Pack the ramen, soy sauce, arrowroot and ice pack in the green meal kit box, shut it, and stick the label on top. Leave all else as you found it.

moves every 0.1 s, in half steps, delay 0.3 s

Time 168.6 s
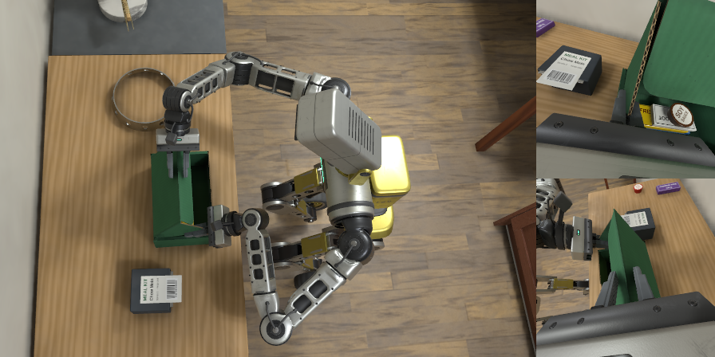C570 R479852374502571429401493490028e518850460 L486878341415551492491501600002e549863276

R500510500 L504502500
L524502503501500493500
L547500505500500487500
L557498506501500484500e494486501
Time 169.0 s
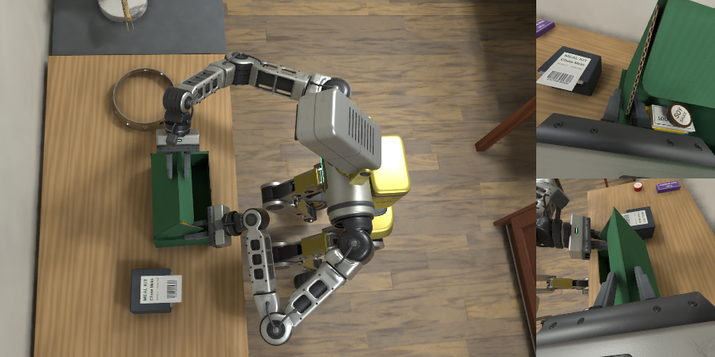C570 R479852374502572430401493490032e518850460 L486877341414551492491501600018e549863276

L556500504502500483500e494472497
L536500488502496486500e502472490
L517500468501492488500
L507502444502488486500
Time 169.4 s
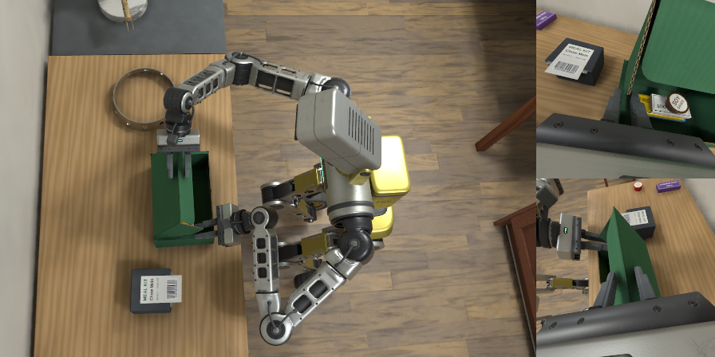C570 R480852374502572430401493490032e518850461 L494877342418557492491501600018e548862276

R497508499501502502500 L503502428503486485500
R507514501498500510500 L498504431514492488500
R519524501499498521500 L494508445524498494500
R526532502500498530500 L487510462532502497500
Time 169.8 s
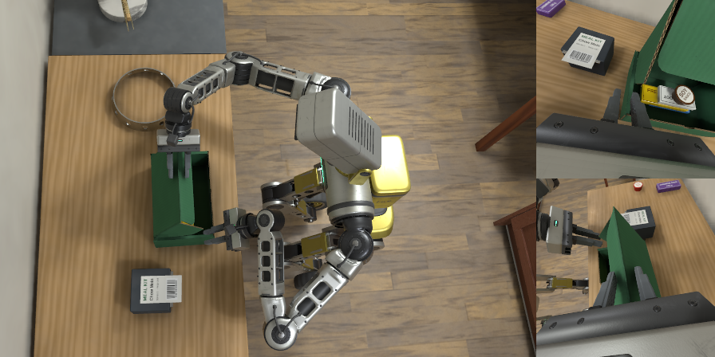C570 R480852374502572430401493490032e518850461 L500877335425565489486501599018e551857272

R527538504498500535500 L483510475537504497503
R527542504497500538500 L481510481538504496500
R524544503497500538500 L482510482537504494500
R522546504497500538500 L482512482538502496500
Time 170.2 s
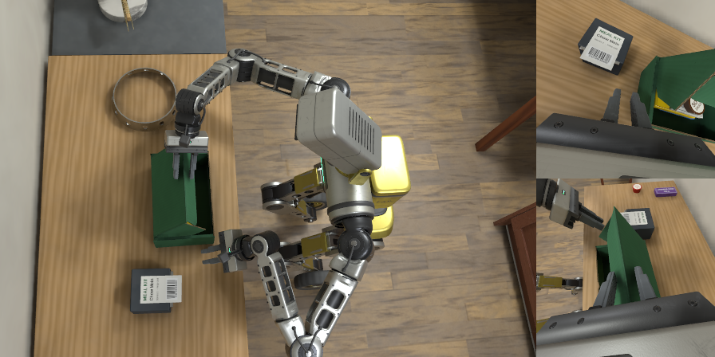C570 R484855375493570429403479489032e520854466 L499878323429571498483486597018e567855261

R520548503497500538500 L482512482538502499500
R515546503497502533500 L485510483538502500500
R513542502498500526500 L485508483539502502500
R513536502500500509500 L487510484538502503500
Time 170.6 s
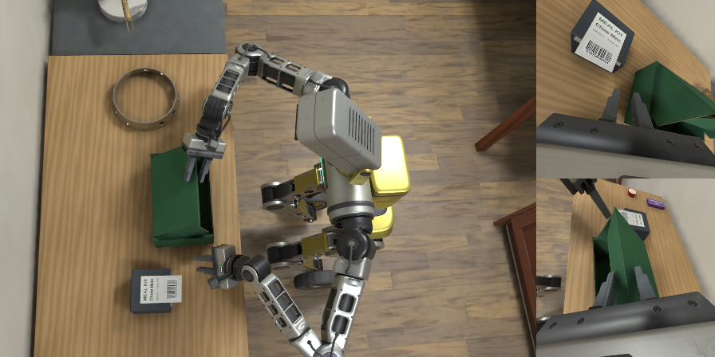C570 R490863375474563427413452490032e527861476 L495880319432571520484459590021e580853256

R513532502503500489511 L491510482539502505503
R515532503504500473500 L493508481539502505500
R517530502504500464512 L494508480538500503500
R518530504505502461500 L499508480536500504500
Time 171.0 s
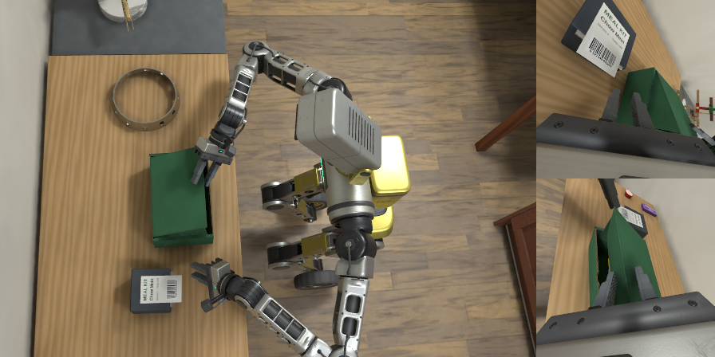C570 R494871376463555425423437491033e533867481 L492883315432561541486435574021e589851254

R518526504506500463505 L501508479536498504500
R517522502507500465500 L503508476536498504500
R512520501506500463500 L505508475536498504500e517520502
R507520501506500463500 L507508474538496503500e515524503
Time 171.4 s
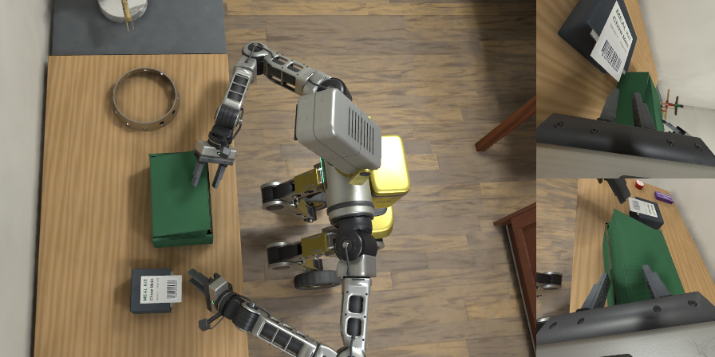C570 R498877376477564427410457490057e533867480 L491884311431546556488416553024e595850253

R503520501506500463500 L509510473539496502503
R500516500503500467500 L505508470536496504500
R499512498503500471500 L503510471534496505500
R497496499502500483500 L491512482527496504500
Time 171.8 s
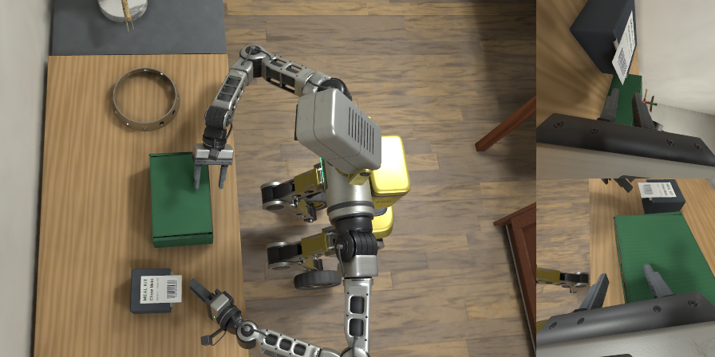C570 R500882377495571430402483489062e531867477 L492886306429527564489405528024e599853253

R497476499501502493484 L476516497517498502500
R483462507496508500500 L478512505
R465460516492516502475 L490504503502500499500
R450466521488524502500 L498500501
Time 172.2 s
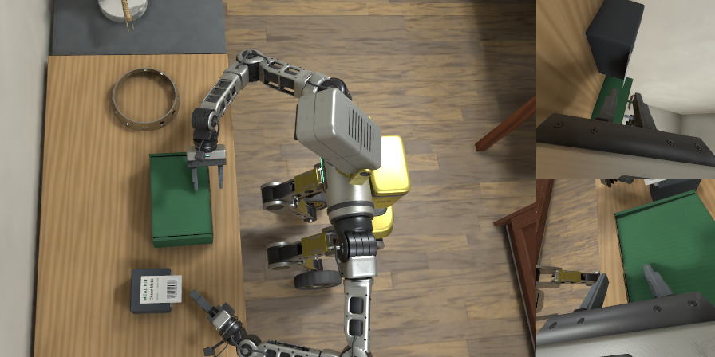C570 R500883377510572431401503489062e528868474 L492888300426509567491400504027e600860255

R441478526484528504483
R441484526484528504500
R446486526486526503492
R452488520488522504500
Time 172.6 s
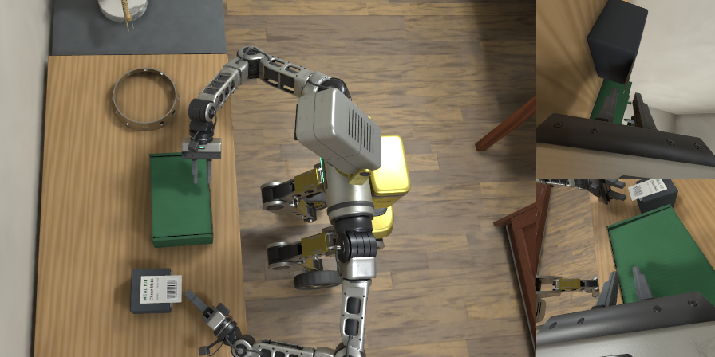C570 R494875380502568427400503500026e529865476 L489890300426507567491400500027e598865256

R464492517491518505500
R480494508495512503500
R493498504
hold
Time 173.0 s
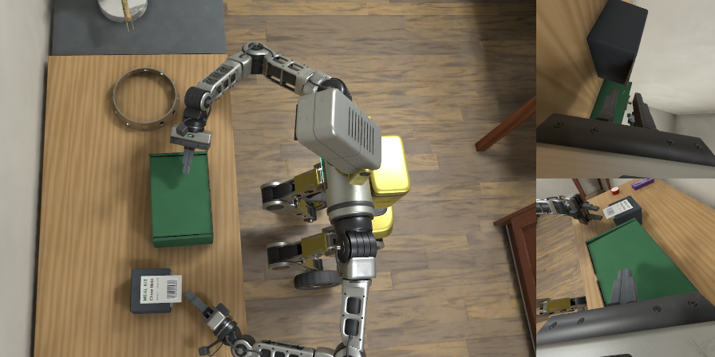C570 R482872385486560421402501519000e532866480 L489890300426507567491400500027e598865256

hold
L486500507503500501500
L471500513
L466502513
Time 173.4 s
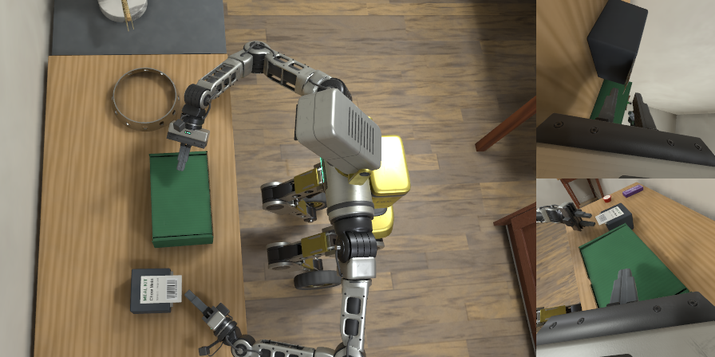C570 R479871386481557420403500524000e533866481 L489890300426507567491400500027e598865256

L470500511
L483500507
L495500503500502500500
hold
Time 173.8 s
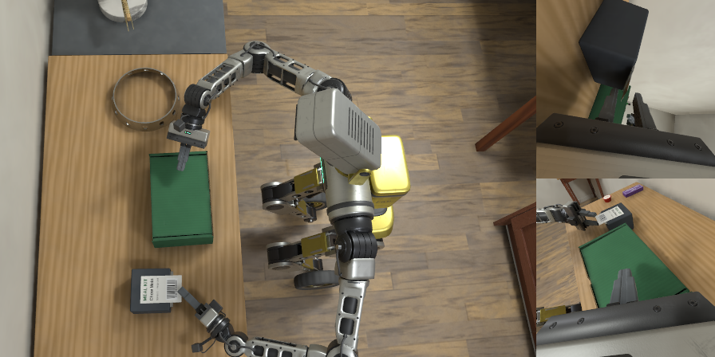C570 R479872386481558421403500524000e533866481 L483890303426506567491400499027e594868257

L500500500500500500473
hold
hold
hold
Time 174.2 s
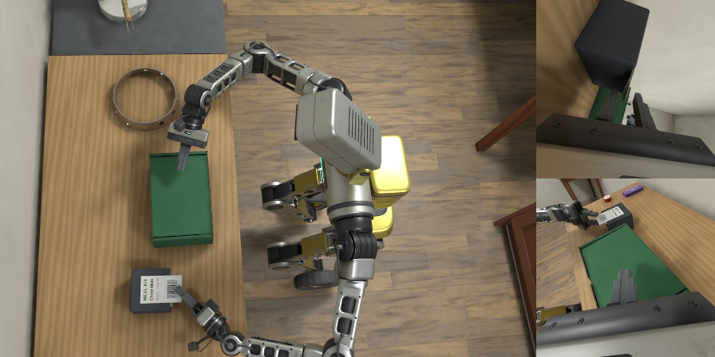C570 R479872386481558420403500524000e533866481 L482890303427506568491400499027e591869258

hold
hold
L500480500
L502456504500498500500
L505438522501490497500
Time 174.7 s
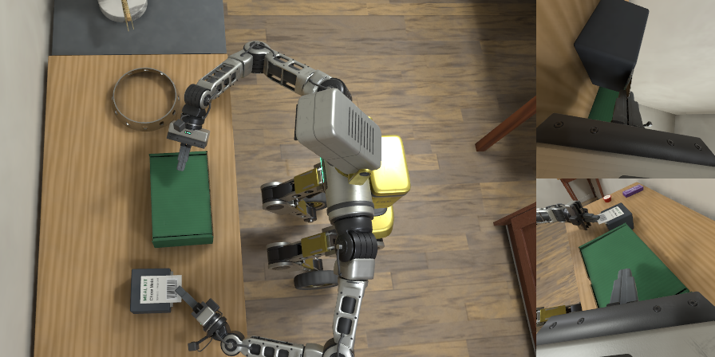C570 R479872386481558420403500524000e533866481 L482890303426506567491400499000e592869258

L505434545502482495500
L508442568503478492500
L511450582502476490500
L513458586502480490500
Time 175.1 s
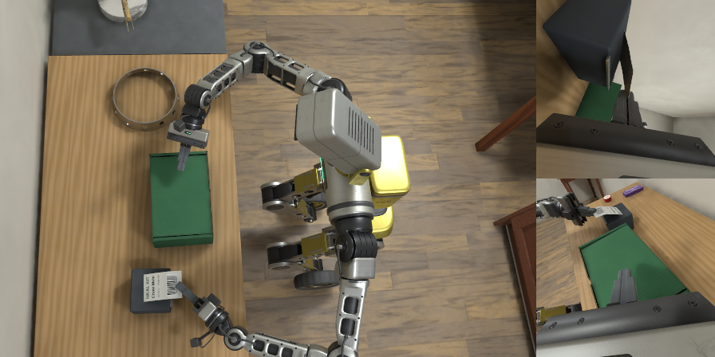C570 R479871386481558420403500524000e533866481 L482880307423507564490401499000e593865256

L514466583503484492500e461486502
L517474588503494489500
L519480598502502487500
L519480603501510488500
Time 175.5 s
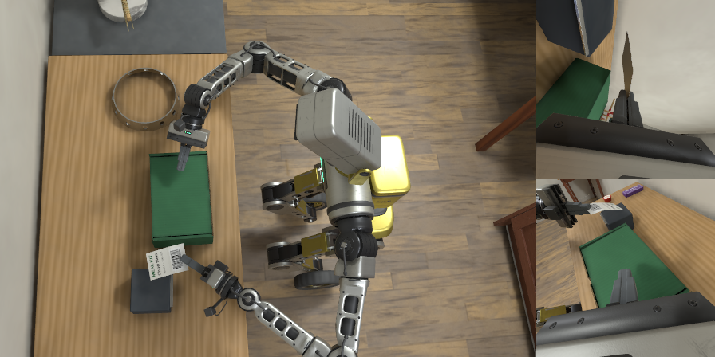C570 R479872386481558420403500524000e533866481 L485870324415511551484401495000e591856254

L520486604502514487500
L519492603503516489500
L519498598503514489500
L517502588501512488500
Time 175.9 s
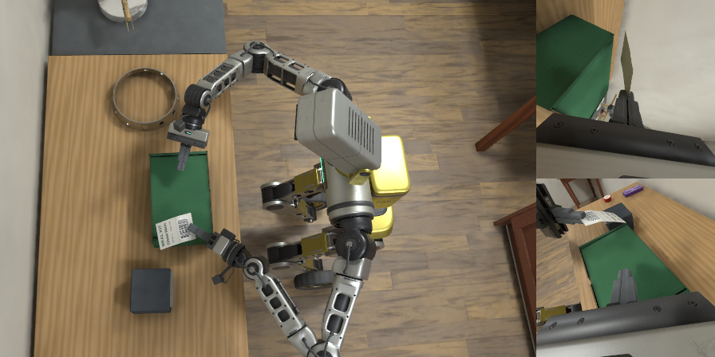C570 R479872386481558421403500524000e533866481 L489865346418518554475403494000e578858257

L514504574502508490500
L508512554501506493500
L505520536502504495500
L503514519
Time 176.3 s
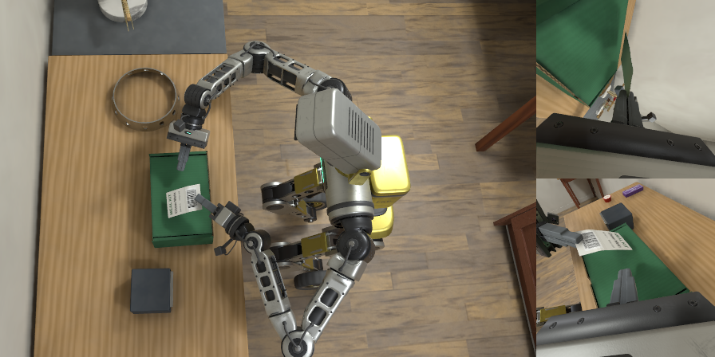C570 R479872386481558421403500524000e533866481 L493865366425524562466406495000e563861265

L503506505
hold
L500500500
hold
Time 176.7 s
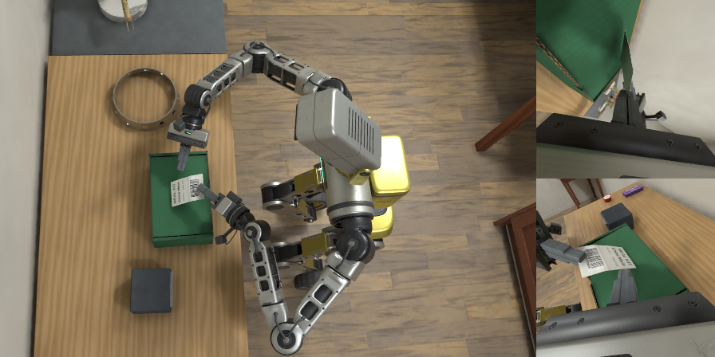C570 R479871386481558420403500524000e533866481 L494868373427526563463407495000e556865270

R497504490 L488506499499500498500
R493510479 L478514498497498499500
R489514470 L485522497
R488514464 L502530499
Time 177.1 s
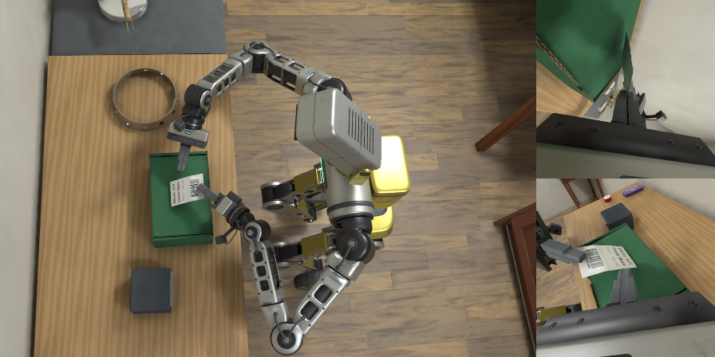C570 R479872386481558420403500524000e533866481 L494868373427526563463407495000e557865271

R487516457 L512532501
R486520455 L513532502
R486520460 L512532501
R488522468 L513532500
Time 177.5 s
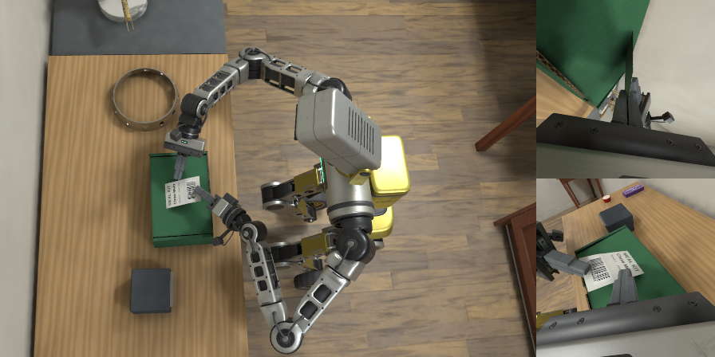C570 R477875379481558420403500523000e530868477 L492873373427527562463407496000e557867271

R492522477 L509522500
R495522482501498502500
R497520490 L501500502
R498516496 L501498502500500500512
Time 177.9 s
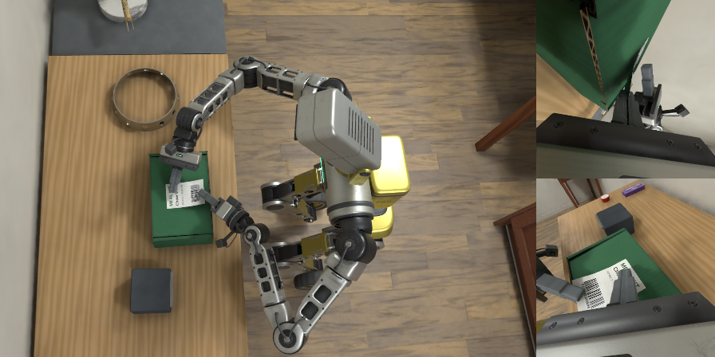C570 R474879371481558420403500524000e527870469 L495880373427527562463407496000e560872271

R500510500
R500508500
hold
hold
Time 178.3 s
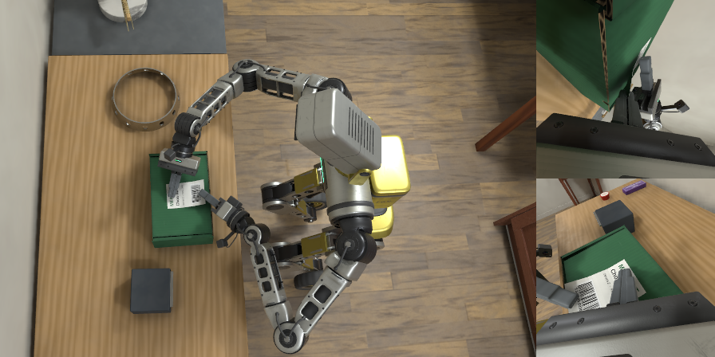C570 R473882369481557420403499523000e526871467 L495880373426527562463407496000e560873271

hold
hold
hold
hold
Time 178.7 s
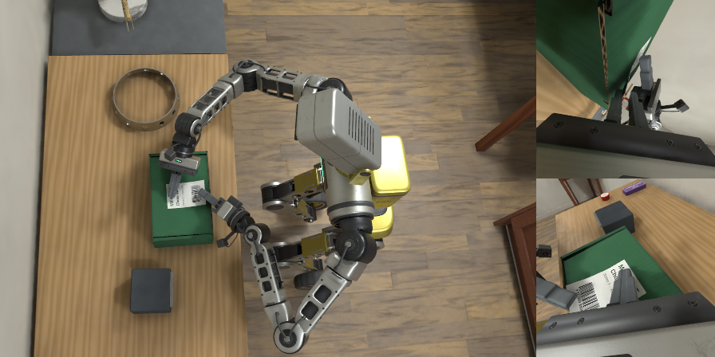C570 R473882369481557420403499523000e526871467 L495880373427527562463407496012e560873271

hold
L497502499
hold
L497500499
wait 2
L517496485
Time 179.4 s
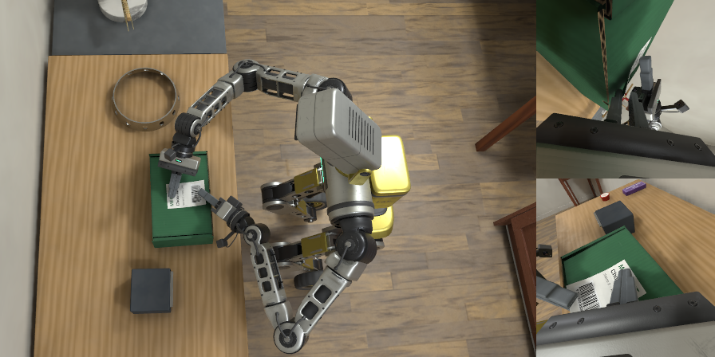C570 R473882369481557420403499523000e526872467 L495881373427527562463407496012e560873271

R503508501 L534488469500500500513
R517508502 L535476450
R532508506 L529468435500500500531
R542508507 L519458425
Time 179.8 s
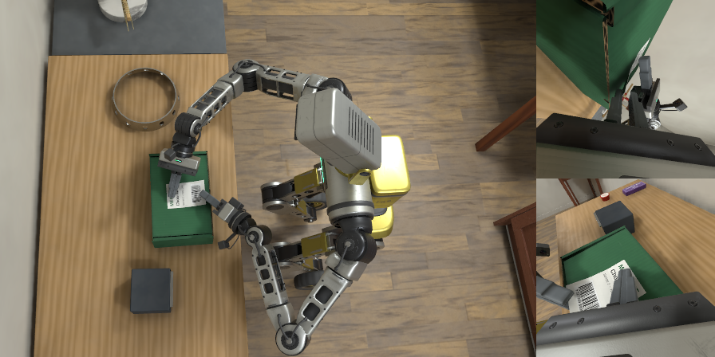C570 R473882369481557420403499523000e526872467 L497880371427527562463407496012e562872270

R546508506 L512452424500500500512
R546508506 L509458435
R547510507501500497500 L505468450
R547510507 L501482472
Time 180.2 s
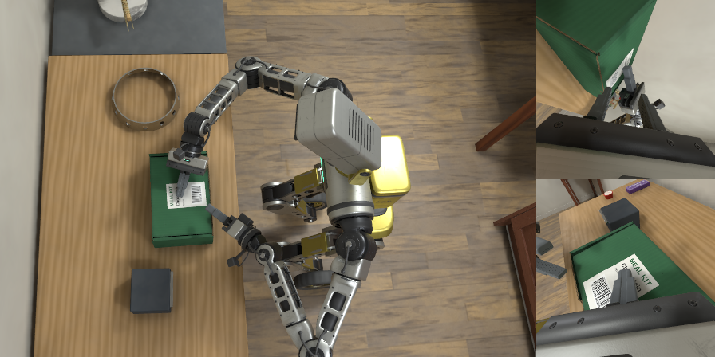C570 R481882370481557420403499523000e529872471 L503872356426527562463407496059e575862259

R544506506
R533488508e505486518
R522464511502500499524
R517442532
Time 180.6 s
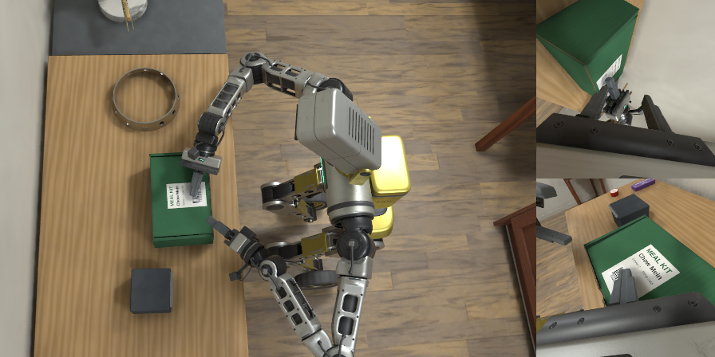C570 R490883371481557420403500523000e532873475 L504866347426527562463407496060e586851254

R517436554500500500540
R514438567500500500523 L500500500
R514444567500498500520
R513454556
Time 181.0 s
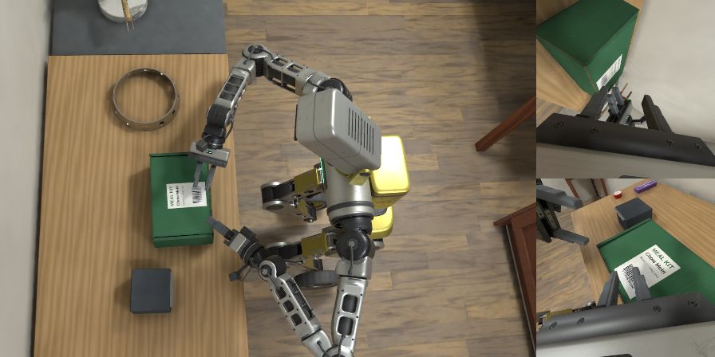C570 R495874376481557420403500523038e533869480 L504866347426527562463407496060e586851254

R510464542
R507480521
hold
hold
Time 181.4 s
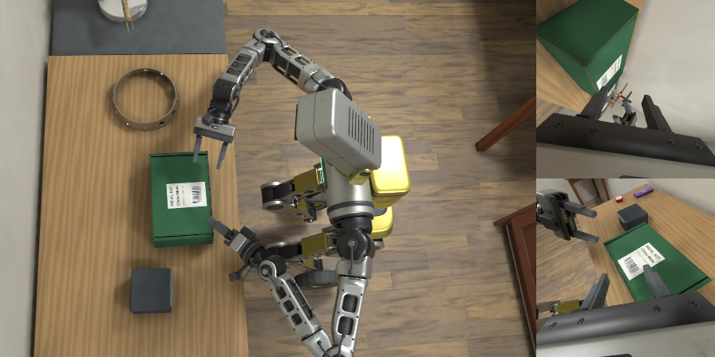C570 R498863389481557420403500523060e539862490 L504866347426527562463407496060e586851254

hold
hold
hold
L501500502
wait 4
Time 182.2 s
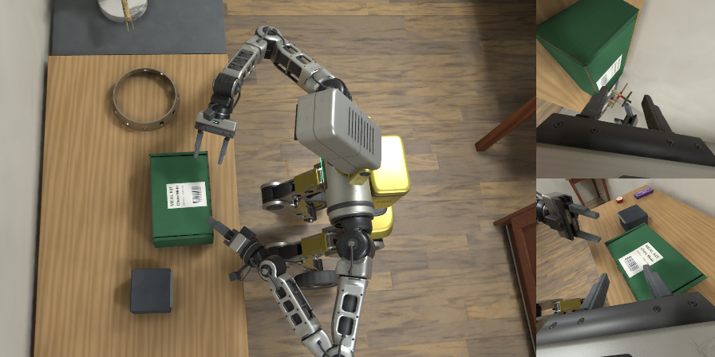C570 R499861391481557420403500523060e541861492 L504866347426527562463407496060e586851254

hold
hold
hold
hold
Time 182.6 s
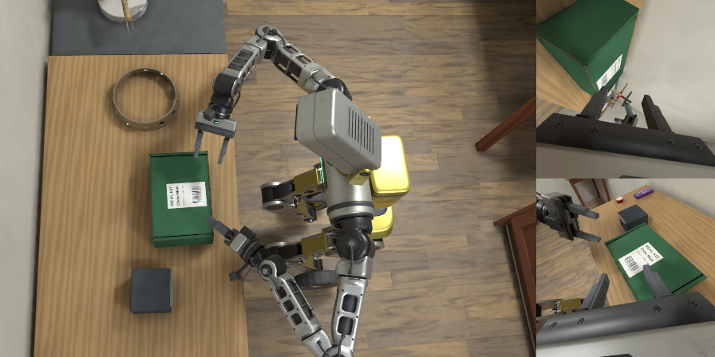C570 R499861391481557420403500523060e541861492 L504866347426527562463407496060e586851254

hold
hold
hold
hold
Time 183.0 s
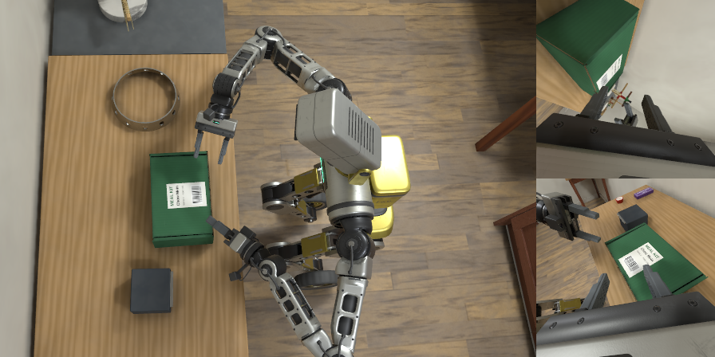C570 R499861391481557420403500523060e541861492 L504866347426527562463407496060e586851254

done
